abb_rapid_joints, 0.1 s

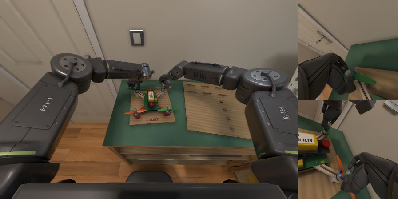R joints 91 29 -109 72 92 -37 7, 647 -99 91, -2 -2 -100, 78 62 -2, 12, tips 14 22 90, 15 56 91, 6 37 57, -8 34 51, -18 33 46. L joints 98 8 -121 69 73 -79 117, 631 94 91, 0 0 -100, -63 -77 0, 12, tips 14 -22 91, 14 -57 91, 5 -36 62, -8 -34 56, -18 -33 50. Torso joints 758. Base. Head 0 50. Camera 132 -1 564, 64 0 -77, 0 -100 0
T_ROB_R: MoveAbsJ [91.2,28.6,-108.9,72.4,92.3,-37.3,6.6], vmax, fine, tool0;
T_ROB_R: g_MoveTo 11.7;
T_ROB_R: Set_thumb [13.7,22.3,89.9];
T_ROB_R: Set_index [15.3,56.3,91.5];
T_ROB_R: Set_middle [5.5,36.8,57.1];
T_ROB_R: Set_ring [-8.0,33.7,51.3];
T_ROB_R: Set_little [-17.7,32.9,46.1];
T_ROB_L: MoveAbsJ [97.5,8.1,-121.5,68.6,73.0,-78.7,116.7], vmax, fine, tool0;
T_ROB_L: g_MoveTo 12.0;
T_ROB_L: Set_thumb [13.9,-21.8,90.7];
T_ROB_L: Set_index [14.4,-56.6,91.4];
T_ROB_L: Set_middle [5.3,-36.0,62.3];
T_ROB_L: Set_ring [-8.2,-34.1,55.6];
T_ROB_L: Set_little [-17.5,-33.3,49.9];
Set_torso [757.8];
Set_base [0.0,0.0,0.0];
Set_head [0.1,49.9];

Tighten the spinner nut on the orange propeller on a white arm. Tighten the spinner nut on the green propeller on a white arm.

T_ROB_R: MoveAbsJ [82.4,25.1,-93.0,55.8,113.9,-52.7,-46.8], vmax, fine, tool0;
T_ROB_R: g_MoveTo 11.5;
T_ROB_R: Set_thumb [13.8,22.4,90.0];
T_ROB_R: Set_index [14.3,56.7,91.5];
T_ROB_R: Set_middle [5.5,36.8,61.1];
T_ROB_R: Set_ring [-8.0,33.7,53.3];
T_ROB_R: Set_little [-17.7,32.9,48.1];
T_ROB_L: MoveAbsJ [97.5,8.1,-121.5,68.5,73.0,-78.6,116.6], vmax, fine, tool0;
T_ROB_L: g_MoveTo 12.1;
T_ROB_L: Set_thumb [14.0,-21.8,90.7];
T_ROB_L: Set_index [14.4,-56.6,91.3];
T_ROB_L: Set_middle [5.3,-36.1,62.4];
T_ROB_L: Set_ring [-8.3,-34.1,55.5];
T_ROB_L: Set_little [-17.8,-33.3,49.6];
Set_base [0.1,0.0,0.0];
